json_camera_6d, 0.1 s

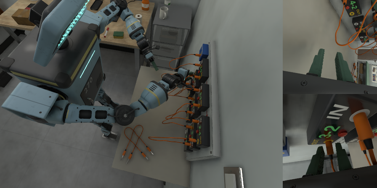R 314 -118 868, 76 -24 61, -12 86 49, 25. L 113 -185 1000, 49 86 10, -15 20 -97, 25. Base. Camera 896, 0 -47 -88
{"right": {"position": [0.314, -0.118, 0.868], "rotation": [0.641, 0.443, -0.627, -0.121, 0.865, 0.487], "gripper": 0.025}, "left": {"position": [0.113, -0.185, 1.000], "rotation": [0.855, -0.465, -0.229, -0.153, 0.197, -0.969], "gripper": 0.025}, "base": [0.000, 0.000, 0.000]}

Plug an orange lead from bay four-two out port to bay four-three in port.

{"right": {"position": [0.297, -0.119, 0.866], "rotation": [0.641, 0.443, -0.627, -0.120, 0.865, 0.487], "gripper": 0.025}, "left": {"position": [0.111, -0.181, 0.993], "rotation": [0.871, -0.455, -0.183, -0.101, 0.199, -0.975], "gripper": 0.025}, "base": [0.000, 0.000, 0.000]}
